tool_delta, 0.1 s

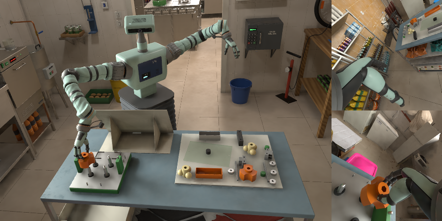R -467 833 993, 2 100 -1, -45 0 -89, 29, tips 12 19 104, 20 60 105, 5 60 105. L 380 673 1722, 0 100 0, -60 0 80, 81, tips 13 10 103, 18 -89 104, 3 -89 105. Base. Camera 1003, -5 53 85, 100 9 0

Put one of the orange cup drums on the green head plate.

R500501506500500500485t502523493i499487497m500490497 L500500500t500500500 B500500500
